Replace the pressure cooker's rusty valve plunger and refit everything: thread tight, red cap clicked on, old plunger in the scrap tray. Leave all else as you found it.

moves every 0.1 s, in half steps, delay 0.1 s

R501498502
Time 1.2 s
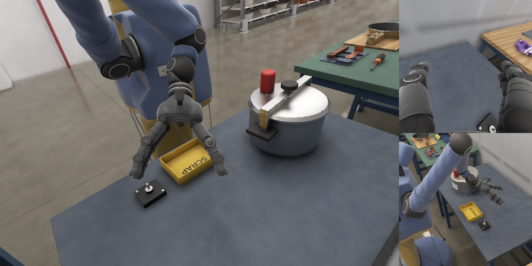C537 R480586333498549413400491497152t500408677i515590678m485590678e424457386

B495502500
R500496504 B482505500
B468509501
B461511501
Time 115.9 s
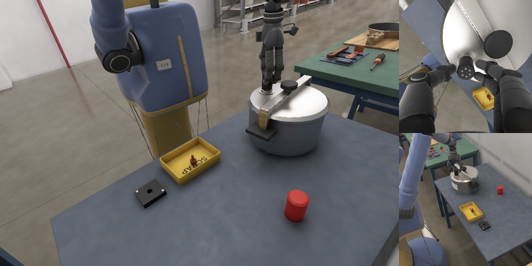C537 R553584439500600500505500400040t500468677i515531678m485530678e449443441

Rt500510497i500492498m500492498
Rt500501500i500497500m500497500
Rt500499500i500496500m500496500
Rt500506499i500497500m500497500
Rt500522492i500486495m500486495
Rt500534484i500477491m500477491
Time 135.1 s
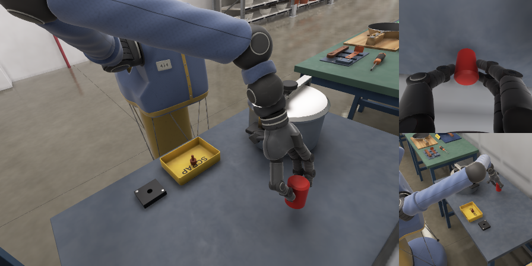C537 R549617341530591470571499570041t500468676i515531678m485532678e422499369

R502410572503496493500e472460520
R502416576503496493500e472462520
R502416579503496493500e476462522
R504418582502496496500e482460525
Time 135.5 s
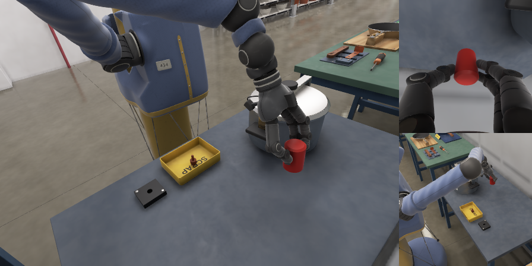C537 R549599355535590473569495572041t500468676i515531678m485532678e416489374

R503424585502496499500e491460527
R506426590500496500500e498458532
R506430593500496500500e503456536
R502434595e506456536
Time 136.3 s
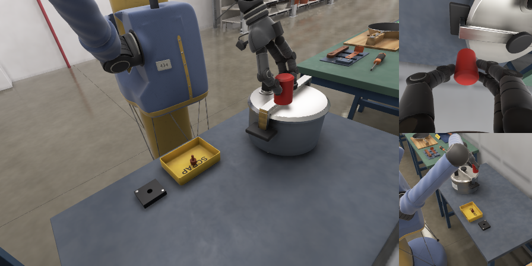C537 R550569396537589474565495576041t500468676i515531678m485532678e415469390

R505460607499498506500e532462548
R504468610500498507500e538464550
R505478615500498507500e540466550
R505488607e540472546
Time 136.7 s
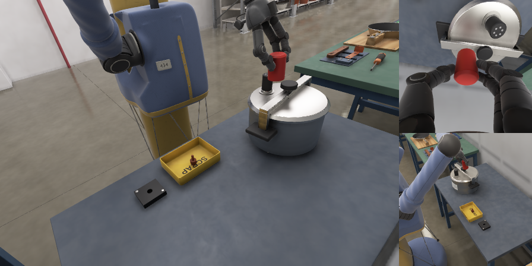C537 R551562416534590473565498576041t500468676i515531678m485532678e422459401

R504496598500498504500
R502504579
R501506551
R501504528
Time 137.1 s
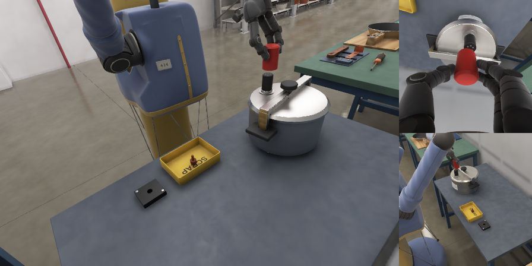C537 R551562438532591473564500577041t500468676i515531678m485532678e430454410

hold
hold
hold
R501508502
R499520503502500499500
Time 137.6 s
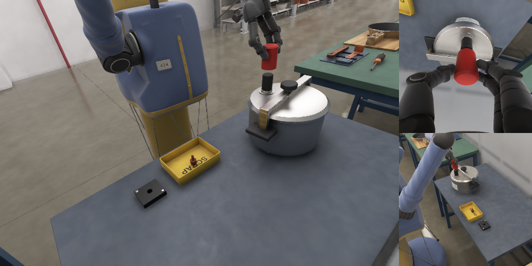C537 R551562439532591474564500577041t500468676i515531678m485532678e432454411

R499532503503500498500e505516481
R499536503
R499538503
R499540503
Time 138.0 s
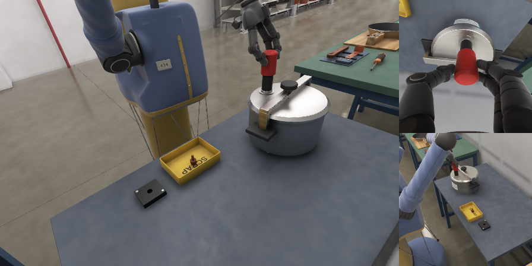C537 R551568439533591475564498577041t500468676i515531678m485532678e433456408

R501540502
R501538502
R500538504e517516490
R500536504e515514491
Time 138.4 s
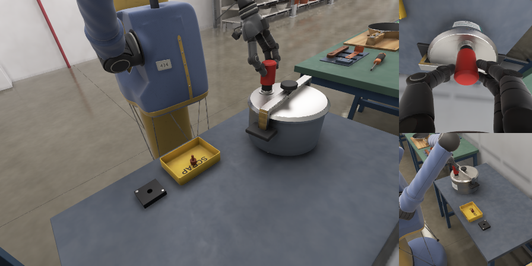C537 R551577439533591475564498577041t500468676i515531678m485532678e438460405

R500532504e514514489
R499526503e512514488
R499520503e510512489
R499518503e508512490
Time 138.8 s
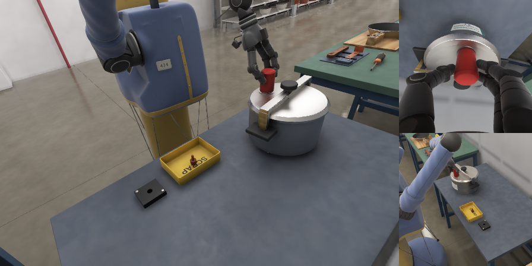C537 R551584439533591475564498577041t500468675i515531678m485532678e441462404

R501524502e513514490
R501528502e513514490
hold
hold
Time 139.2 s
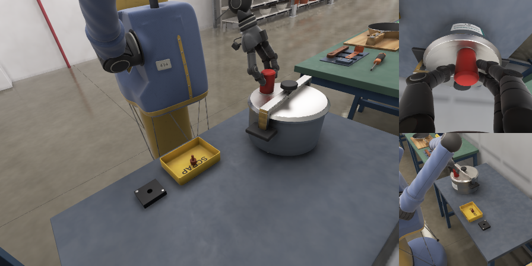C537 R551585439534591475564498577041t500468675i515531677m485532678e442463404

R500520504
R500514504
R500506504
R500500504
R500496504
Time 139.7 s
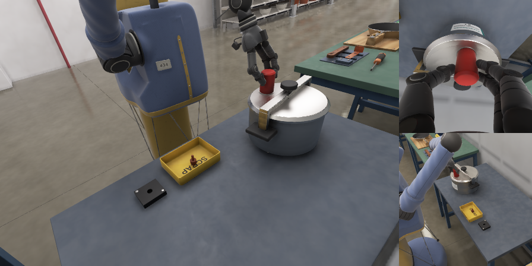C537 R551585439533591475564498577041t500468675i515531677m485532678e441463404

R500494504
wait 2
Rt500519494i500485496m500484496
R500494504t500500499i500499500m500499500
Rt500499500i500501500m500501500
Rt500498500i500503500m500503500
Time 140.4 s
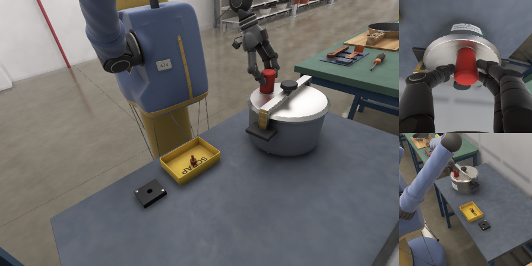C537 R551584439533591475564498577044t500466676i515532678m485533679e441463404

Rt500498500i500504500m500504500
Rt500493500i500508500m500508500
R501498502t500486501i500512500m500511500
Rt500489501
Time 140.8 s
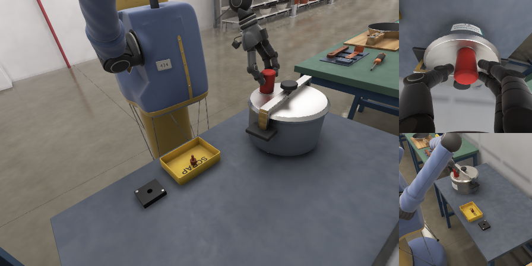C537 R551584439533591475564498577055t500461676i515538678m485539679e441462404

hold
hold
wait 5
R501496502
R499490503
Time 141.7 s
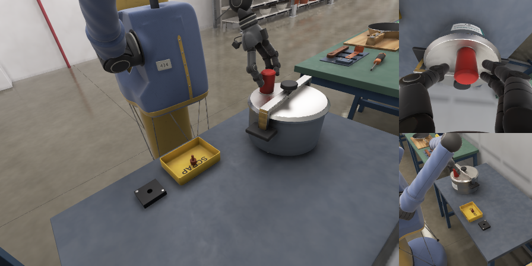C537 R551584439533591475564498577071t500452677i515546678m485546679e441463404

R497478507
R490460511
R484436517e461472517
R481422519e453466522
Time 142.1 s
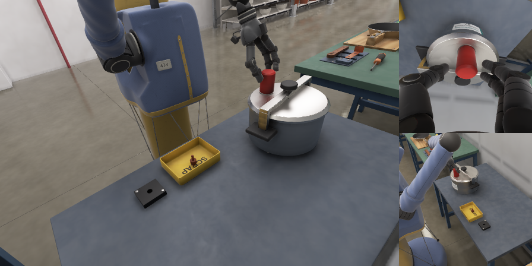C537 R550578440533591475564498577071t500452677i515546678m485546679e438461405

R479418520e453468522
R484430517e458476516
R490452511e472484512
R495472508
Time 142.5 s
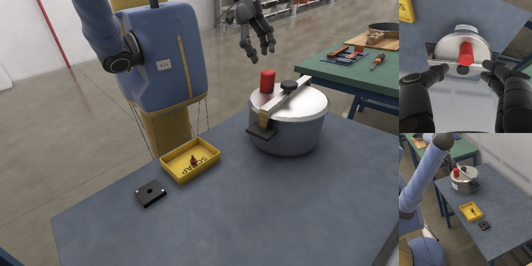C537 R546563443533591475564498577071t500452677i515546678m485546679e428454410

hold
hold
hold
hold
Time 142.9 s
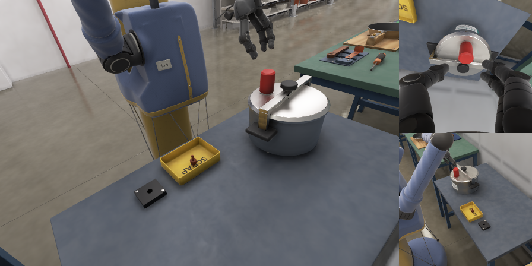C537 R545560444533591475564498577071t500452677i515546678m485546679e426452411

hold
hold
hold
hold
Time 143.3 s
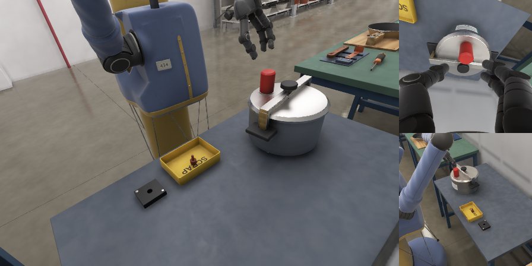C537 R545560444533591475564498577071t500452677i515546678m485546679e426452411

hold
hold
hold
hold
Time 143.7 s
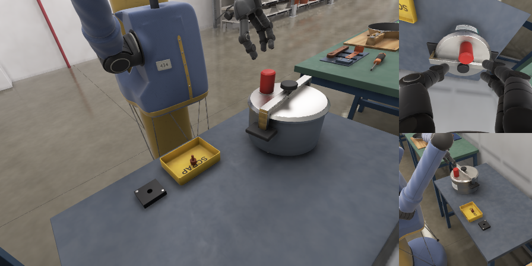C537 R545560444533591475564498577071t500452677i515546678m485546679e426452411

done
